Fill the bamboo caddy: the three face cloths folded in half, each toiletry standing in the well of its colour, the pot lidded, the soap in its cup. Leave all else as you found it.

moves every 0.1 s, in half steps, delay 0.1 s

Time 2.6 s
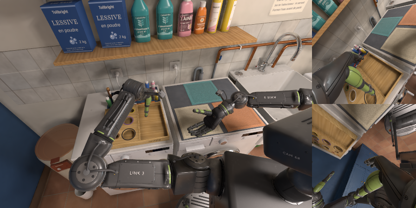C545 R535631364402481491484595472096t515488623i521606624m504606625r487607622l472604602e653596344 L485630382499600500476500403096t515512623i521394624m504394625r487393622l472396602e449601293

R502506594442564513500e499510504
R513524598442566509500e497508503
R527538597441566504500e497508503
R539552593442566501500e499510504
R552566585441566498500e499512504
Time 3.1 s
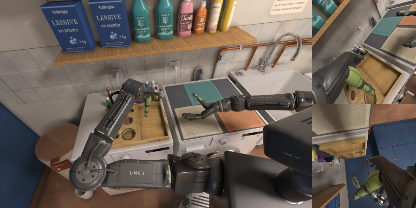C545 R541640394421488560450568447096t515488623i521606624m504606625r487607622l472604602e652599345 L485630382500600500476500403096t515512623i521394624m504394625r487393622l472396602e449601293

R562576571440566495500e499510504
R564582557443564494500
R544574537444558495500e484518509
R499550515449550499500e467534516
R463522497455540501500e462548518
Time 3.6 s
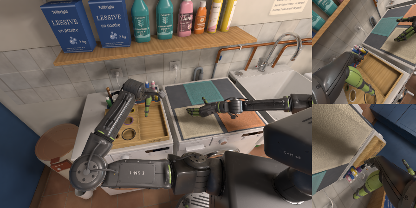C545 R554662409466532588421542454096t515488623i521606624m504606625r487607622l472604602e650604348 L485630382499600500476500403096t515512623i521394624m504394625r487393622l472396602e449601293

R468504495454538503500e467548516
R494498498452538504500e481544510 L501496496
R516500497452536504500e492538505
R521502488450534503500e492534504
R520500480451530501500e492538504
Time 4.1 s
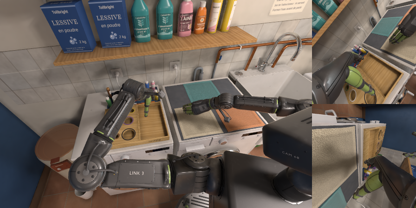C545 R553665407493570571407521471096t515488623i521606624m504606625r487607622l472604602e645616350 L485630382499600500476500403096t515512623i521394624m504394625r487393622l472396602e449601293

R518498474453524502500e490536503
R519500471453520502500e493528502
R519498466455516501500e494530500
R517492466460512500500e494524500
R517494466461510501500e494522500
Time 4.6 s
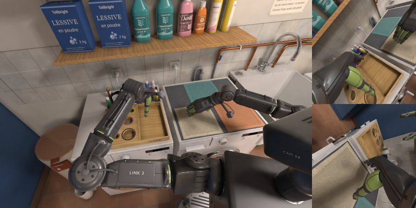C545 R558666398501594535402508481096t515488623i521606624m504606625r487607622l472604602e644624350 L485630382499600500476500403096t515512623i521394624m504394625r487393622l472396602e449601292

R516492467465506502500e494524500
R515488471470504502500e494516500
R514490473474502501500e494516500
R511492476478502501500e494514500
R509492482483502500500e494510500
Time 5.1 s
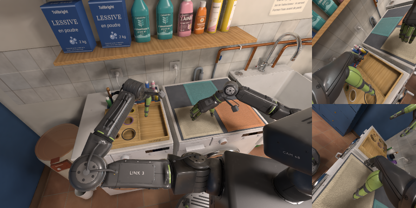C545 R561664389500600507401501484096t515488623i521606624m504606625r487607622l472604602e644630350 L485630382499600500476500403096t515512623i521394624m504394625r487393622l472396602e449601293

R507492486487500500500
R506494489491500501500
R504496495496500501500
hold
hold
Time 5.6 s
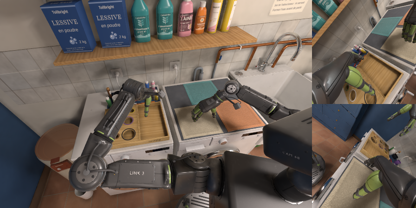C545 R562663387500600500401500484096t515488623i521606624m504606625r487607622l472604602e644631350 L485630382500600500476500403096t515512623i521394624m504394625r487393622l472396602e449601293

hold
hold
R501496496
R502494494
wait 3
R503500499t500503501i500498501m500499500r500499500l500499500 L512498507500504500500r500501500
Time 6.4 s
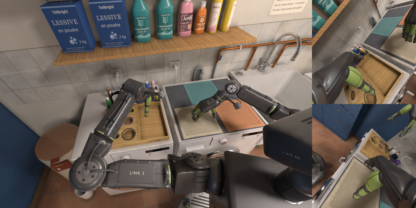C545 R562663387500600500401500484096t515488623i521606624m504606625r487607622l472604602e644631350 L485630382499600500476500403096t515512623i521394624m504394625r487393622l472396602e449601293

R503502499t500508502i500496501m500498500r500496500l500498501 L526498516500508500500t500499500r500502500l500501501
R503506499t500505501i500498501l500498501 L541500528500512500500t500495502i500503501m500502500
R501506498t500515503i500492502m500493500r500494500l500496502 L551500535500514500500t500497501m500503500r500503500l500502501
R501506498t500501500i500496500m500495500l500498501 L555502537500516500500m500503500r500502500
R501506496i500498500m500499500l500499501 L555504537502518501500
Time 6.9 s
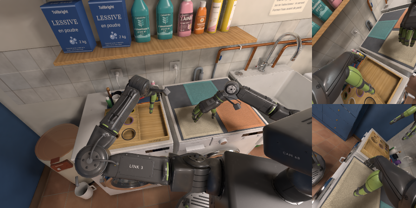C545 R562664387500600500401500484092t515496625i521602625m504603625r488602622l472602604e644631350 L493630388499600500468500405096t515509624i521396625m504395625r488396622l472397603e448606304

R501508496t500505500i500498500m500499500r500496500l500497502 L555506537502518501500t500499500i500501500r500502500l500501501
R503508497t500501499i500497500m500495500r500496500l500500501 L557508537500518500500t500494501i500503501m500501500e533610620
R503508499t500502499m500495500r500496500l500497502 L560510539500520500500t500499500i500501500r500503500l500502501
R503508499t500500499i500498499m500495500r500495500l500496502 L566510541500522500500t500493501i500504501m500503500l500502501
R501510496t500503500i500497500m500495500r500495500l500495502 L570514542500524500500t500499500i500502500m500505500r500503500l500502501
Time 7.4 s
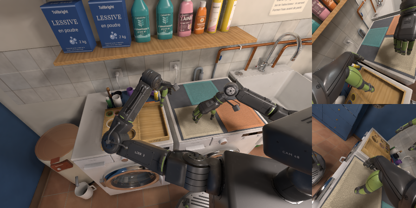C545 R562667387500600500401500484081t515500625i521595626m504596625r488595622l472598606e644633350 L509634400500600500450500413091t515505625i521400626m504398625r488399622l472400604e458632339

R502510494t500505500i500496500m500495500r500495500l501493503 L569520540502526501500i500499499m500505500r500503500l500501500
R501510496i500495500m500495500r500495500l501497501 L565524538502526501500t500500499i500496498m500504500r500503500l500501500
R501510496t500504500m500495500r500496500l500495502 L561526537502524501500t500499499i500496498m500503500r500503500
R499510497t500504500i500496500m500495500r500497500l500496501 L559528536502524501500t500497500i500497498m500503500r500503500l500503502
R501512498t500505500i500498500m500499500r500498500 L556530533500526500500t500496501i500496499m500502500
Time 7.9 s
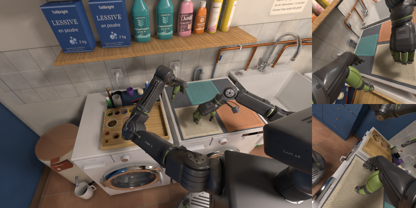C545 R562671387500600500401500484068t515505625i521589625m504589625r488588622l473589609e644635349 L526641412500600500431500428083t515502624i521405627m504404625r488404621l472401605e472639354

R501512496t500512500i500494500m500497500 L552532527500526500500t500484501i500501500m500505500r500502500l501504502
R503510497t500499500i500501500m500499500 L549534524502524501500t500497500i500502498m500503500r500503500
R501510496t500505500i500496500m500496500r500499500l500499500 L547534523502524501500t500500499m500504500r500504500l500503501
R501510498t500496500i500499500m500499500 L544536520500526500500t500504499i501501498r500504500l500503501
R501510498i500499500m500499500r500499500 L543538516501526498500t500498500i500493499
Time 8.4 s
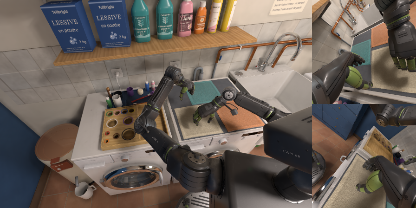C545 R562674387500600500401500484058t515512625i521585626m504585625r488586622l472587609e644637349 L540651420499600500415499447072t515496625i521409626m504409625r488408621l472407608e483644362

R501510496 L540538512503524499500t500486500i500500501m500505500r500503500l500503501
R501510496t500499500i500499500m500499500r500499500 L536540511502524501500t500497500i500503500m500504500r500503500l500503501
R501510498i500499500 L533542508500524500500t500499500i500501500m500501500r500502500l500502501
R501510498r500499500l500499500 L531542503500522500500t500491499i500506500m500504500r500504500l500503501
R501512496t500503500i500499500m500499500 L527550501500520500500t500501500i500502499m500502500
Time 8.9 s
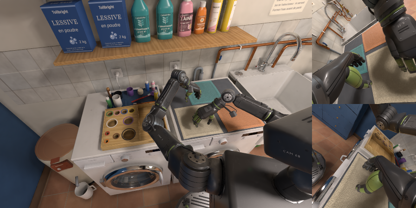C545 R562678387500600500401500484059t515510625i521584626m504584625r488585622l472587609e644639348 L550663424500600500405500468065t515490625i521408626m504413625r488412621l472410609e491648365

R503512497t500508500i500497500m500498500r500499500 L525558501500516500500t500499500i500499500m500501500r500502500l500502500
R503510499t500502500i500499500m500499500 L522560499500514500500t500494500i500503500m500504500r500502500l500502500
R501506498t500498500 L515554499502512501500t500502500i500503500m500502500
R501504496i500501500 L511542500502508501500t500501500i500498500m500501500
R501502496 L507528498500506500500t500506500i500505499
